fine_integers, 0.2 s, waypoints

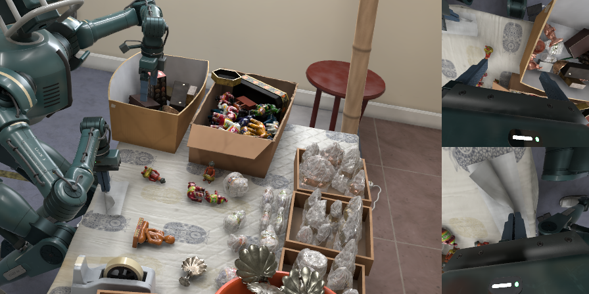R 298 -65 576, 19 4 -98, -97 -11 -19, 2. L 350 181 801, 0 0 -100, 0 100 0, 110. Camera 746 -1552 1717, -7 85 -53, 98 16 13
29796,-6493,57650,-22246,19810,-1757,186,35012,18117,80091,-7,-31412,8,11000

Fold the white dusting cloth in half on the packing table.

29670,-6506,57318,-21650,19246,-2873,230,34967,18093,80070,-9,-31413,8,11000
